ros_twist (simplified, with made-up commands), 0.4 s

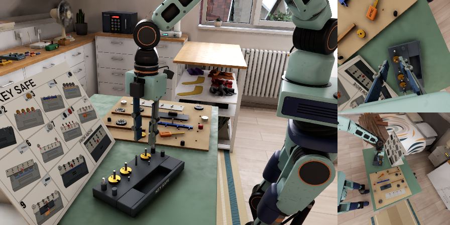R 436 358 97, 0 1 -100, -99 14 0, 36. Base. Camera 120 995 476, 33 -86 -40, -92 -38 5

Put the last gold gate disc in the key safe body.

twist: {linear: {x: 0.123, y: -0.196, z: 0.031}, angular: {x: -0.01, y: -0.01, z: 0.21}}
gripper: {position: 0.039}
cmd_vel: {linear: {x: 0.000, y: 0.000}, angular: {z: 0.000}}
